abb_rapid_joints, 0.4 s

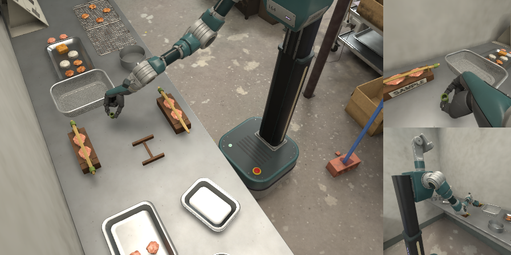R joints 31 14 -17 67 -11 -57 90, 717 -229 69, 46 26 -85, 49 -87 0, 6, tips 15 33 124, 16 64 125, 7 43 67, -10 41 60, -22 40 54. Torso joints 801. Base. Camera 1009 662 1134, -37 -48 -80, -79 62 -1
MoveAbsJ [30.6,13.7,-17.1,67.1,-10.7,-56.5,90.1], vmax, fine, tool0;
g_MoveTo 5.5;
Set_thumb [14.6,33.0,124.4];
Set_index [15.5,63.5,125.2];
Set_middle [6.8,43.5,66.9];
Set_ring [-9.9,41.1,59.8];
Set_little [-21.5,40.3,54.2];
Set_torso [800.7];
Set_base [0.0,0.0,0.0];

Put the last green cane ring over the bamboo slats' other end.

MoveAbsJ [33.4,13.4,-24.4,74.9,-6.5,-74.9,77.3], vmax, fine, tool0;
g_MoveTo 0.0;
Set_thumb [15.2,39.3,122.8];
Set_index [16.3,57.6,123.6];
Set_middle [6.8,44.3,66.1];
Set_ring [-9.9,41.9,58.9];
Set_little [-21.5,40.2,53.3];
Set_torso [799.7];
Set_base [-0.1,0.1,0.0];
